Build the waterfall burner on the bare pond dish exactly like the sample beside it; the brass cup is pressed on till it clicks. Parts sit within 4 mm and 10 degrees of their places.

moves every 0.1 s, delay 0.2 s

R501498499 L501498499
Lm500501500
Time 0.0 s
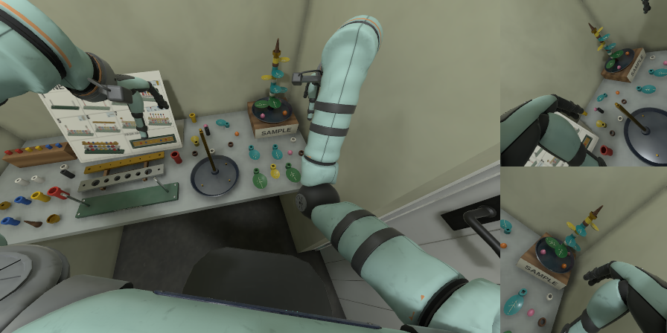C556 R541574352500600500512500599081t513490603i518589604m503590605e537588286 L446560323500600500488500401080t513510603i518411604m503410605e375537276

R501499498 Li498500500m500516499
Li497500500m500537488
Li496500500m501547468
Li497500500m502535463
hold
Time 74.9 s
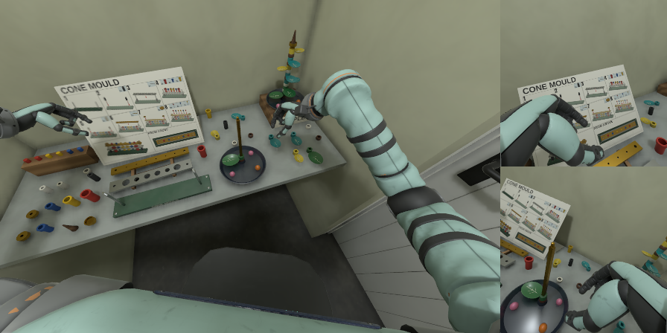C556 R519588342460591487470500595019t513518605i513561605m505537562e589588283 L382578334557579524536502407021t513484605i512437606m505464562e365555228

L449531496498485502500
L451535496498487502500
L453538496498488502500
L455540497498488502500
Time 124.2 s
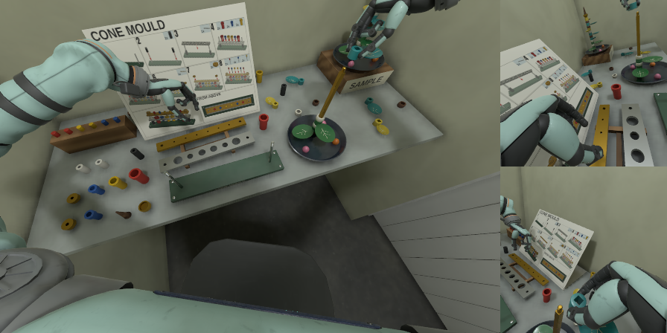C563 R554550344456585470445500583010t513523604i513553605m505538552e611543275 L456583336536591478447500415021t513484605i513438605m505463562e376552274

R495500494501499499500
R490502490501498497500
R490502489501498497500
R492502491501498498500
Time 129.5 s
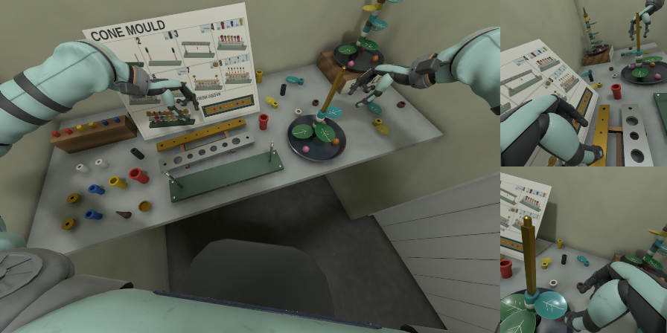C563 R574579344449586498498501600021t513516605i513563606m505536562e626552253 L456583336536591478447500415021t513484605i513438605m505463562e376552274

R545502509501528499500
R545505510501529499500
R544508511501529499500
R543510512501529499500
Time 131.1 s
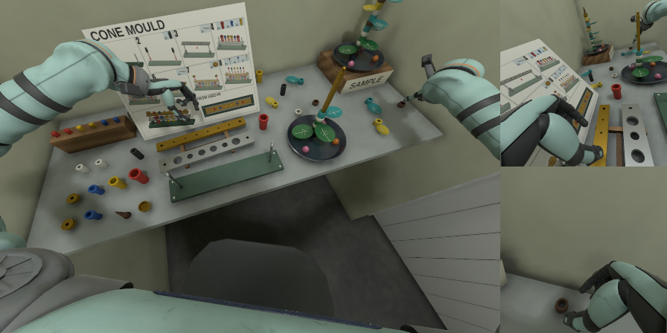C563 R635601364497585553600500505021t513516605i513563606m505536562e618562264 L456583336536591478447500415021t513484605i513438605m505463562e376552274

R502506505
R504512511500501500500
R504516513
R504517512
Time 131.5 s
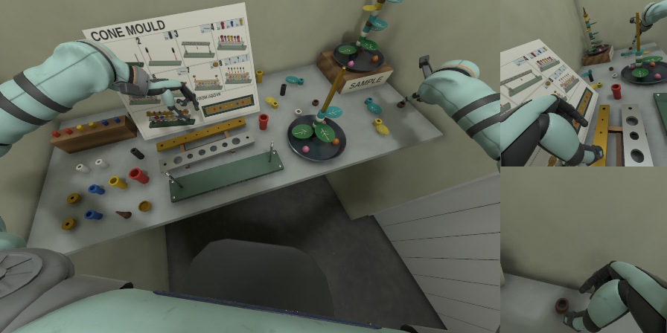C563 R636603366497585553600500505021t513516605i513563606m505536562e615564267 L456583336536591478447500415021t513484605i513438605m505463562e376552274

R502515508
R501511503
R500506500
hold
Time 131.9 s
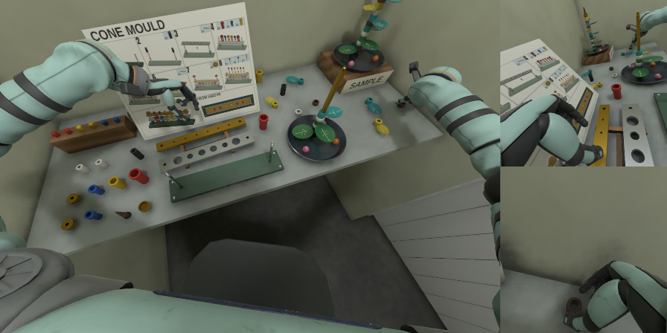C563 R637611370498585553600500505021t513516605i513563606m505536562e610566271 L456583336536591478447500415021t513484605i513438605m505463562e376552274

hold
hold
Rt500506500i500494500
hold
Rt500506500i500494500
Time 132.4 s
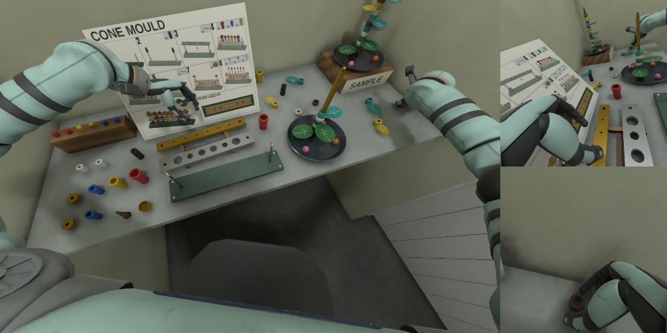C563 R637612371498585553600500504020t513516605i513563606m505536562e610567271 L456583336536591478447500415021t513484605i513438605m505463562e376552274

Rt500506500i500493500
Ri500493500
Rt500502499i500496499
Rt500507497i501493497m500501499
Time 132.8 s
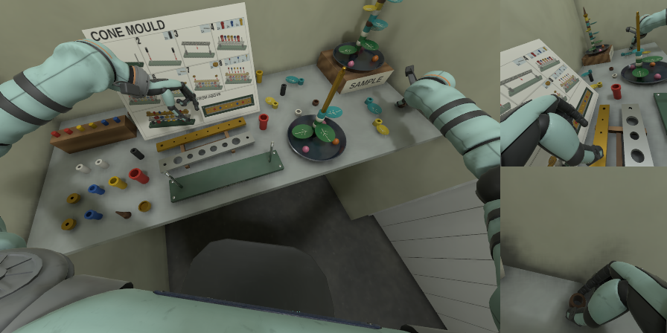C563 R637612371498585553600500504011t513522605i513556606m505536562e610567271 L456583336536591478447500415021t513484605i513438605m505463562e376552274

Rt500511496i501490496m500500497
hold
Rt501510498m500500497
R497493497501498500500m500500497
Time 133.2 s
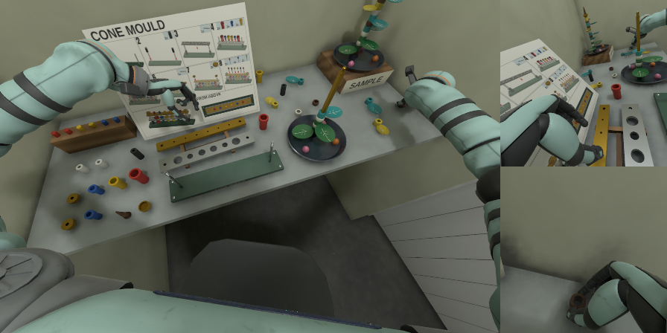C563 R637612371498585553600500504010t513523604i513555605m505536560e610567271 L456583336536591478447500415021t513484605i513438605m505463562e376552274

R491484496501496500500
R481474493501494500500
R470466489501490501500m500500497e517488485
R462461485501487501500e518485483
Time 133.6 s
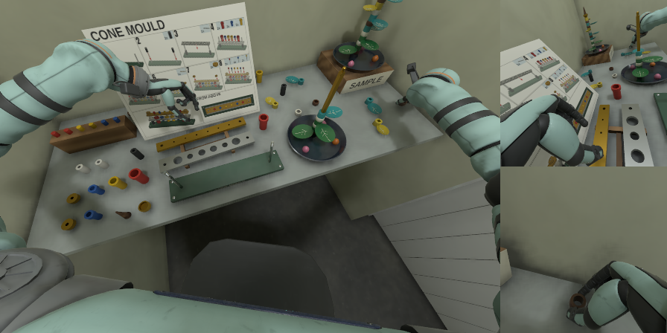C563 R633606369495584554600499510010t513523604i513555605m505536557e614565268 L456583336536591478447500415021t513484605i513438605m505463562e376552274

R456459484501485501500e515485485
R454459484501483501500m500501498e512484488
R453460485500481502500
R452461485499479501500
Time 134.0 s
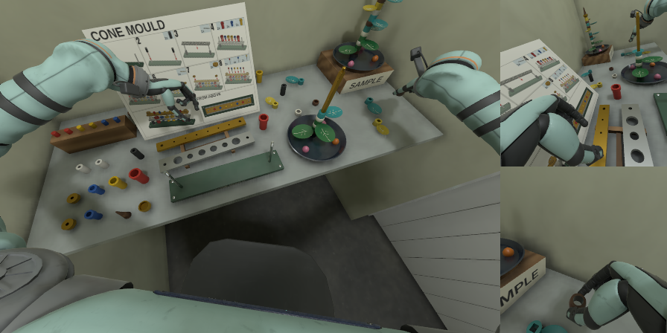C563 R614589363483583553595499531010t513523604i513555605m505537554e621558260 L456583336536591478447500415021t513484605i513438605m505463562e376552274

R451462484498477501500
R451462484498476500500
R451463483499476500500
R450464482499476500500
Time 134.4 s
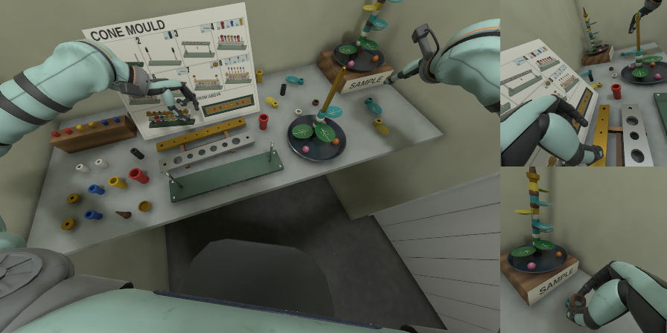C563 R595575357469584545582501557011t513523604i513555605m505537553e623553258 L456583336536591478447500415021t513484605i513438605m505463562e376552274

R449464481499476500500
R450466480499477500500
R453469479500479500500
R459474482500483500500
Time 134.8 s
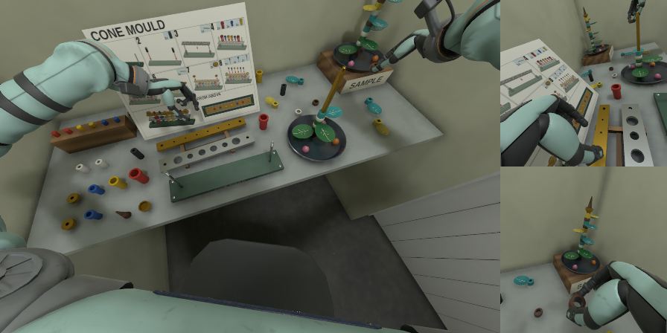C563 R570559348456585529555500584011t513523604i513555605m505537553e623545261 L456583336536591478447500415021t513484605i513438605m505463562e376552274

R469481486500487500500
R480488491500491501500
R492494495
hold
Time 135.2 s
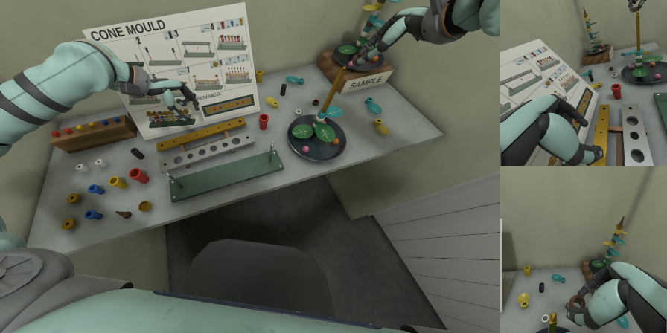C563 R556551342451585520537500593011t513523604i513555605m505537553e621542264 L457583336536591478447500415021t513484605i513438605m505463562e376552274

hold
hold
R493499497502500497500
R487499494503500495500
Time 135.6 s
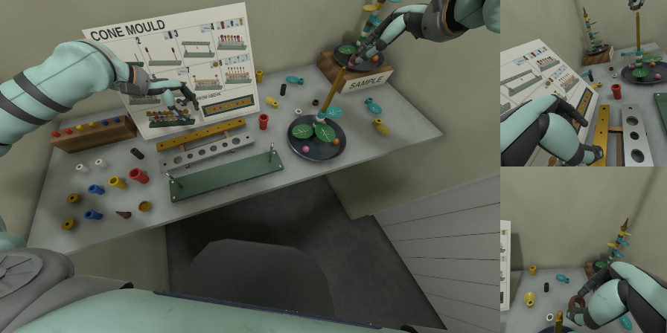C563 R556551341451585519536500593011t513523604i513555605m505537553e620542264 L456583336536591478447500415021t513484605i513438605m505463562e376552274

R487499494503500495500
R489500495502500496500
R494501497501499497500
R499503498
